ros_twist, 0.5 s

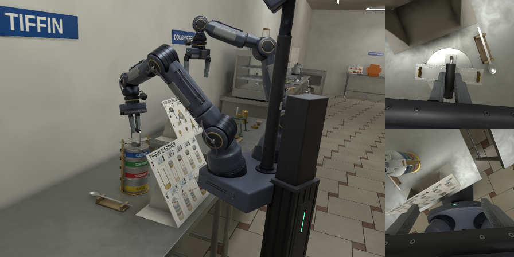R 371 68 538, 0 0 -100, 0 -100 0, 110. L 454 334 286, -26 0 -97, 0 100 0, 15. Base. Camera -731 1037 684, 72 -64 -26, -64 -76 7

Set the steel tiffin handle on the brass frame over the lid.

right_twist: {linear: {x: 0.000, y: 0.000, z: 0.000}, angular: {x: 0.00, y: 0.00, z: 0.00}}
right_gripper: {position: 0.110}
left_twist: {linear: {x: 0.000, y: -0.001, z: -0.011}, angular: {x: 0.00, y: 0.00, z: -0.02}}
left_gripper: {position: 0.000}
cmd_vel: {linear: {x: 0.000, y: 0.000}, angular: {z: 0.000}}
